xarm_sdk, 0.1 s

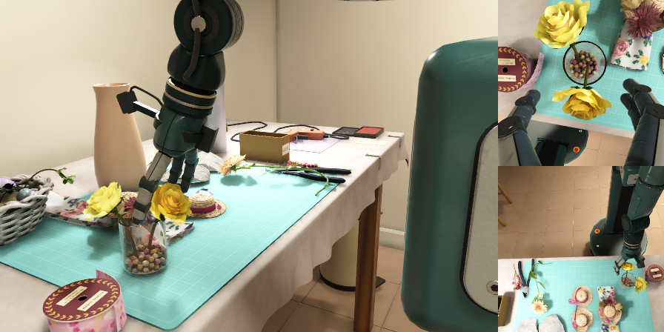R 501 -93 865, 36 6 -93, 25 -97 4, 92, tips 0 -54 122, 10 53 123, -10 53 123. Camera 138 290 1055, 49 -82 -28, -86 -51 -3
arm.set_servo_cartesian([501.2, -92.8, 865.3, 177.8, -21.5, 15.1])
arm.set_gripper_position(739)
arm.move_thumb(0.0, -54.0, 122.5)
arm.move_index(9.7, 52.6, 123.2)
arm.move_middle(-9.7, 52.5, 123.5)

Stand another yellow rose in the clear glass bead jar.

arm.set_servo_cartesian([497.5, -93.9, 874.9, 177.8, -21.5, 15.1])
arm.set_gripper_position(800)
arm.move_thumb(0.0, -58.6, 122.5)
arm.move_index(9.7, 57.6, 123.1)
arm.move_middle(-9.7, 57.8, 123.5)
